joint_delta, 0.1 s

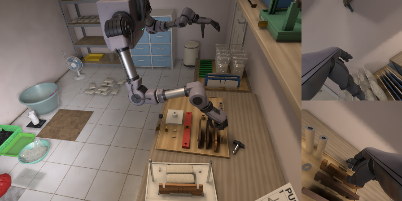R joints 10 13 97 12 -69 1, 536 -342 117, 0 0 -100, 100 1 0, 22, tips 15 29 125, 22 66 125, 5 65 126, -11 40 66, -27 38 60. L joints -8 51 132 19 -57 39, 499 380 347, 43 0 -90, -90 0 -43, 96, tips 15 12 123, 26 -105 124, 5 -106 125, -16 -106 122, -40 -102 103. Torso joints 558. Base. Camera 425 -1119 872, -22 76 -61, 97 21 -8

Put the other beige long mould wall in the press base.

R498486460489543490501t500500500i500500500m500500500r500500500l500500500 L501499500500500499500t500500500
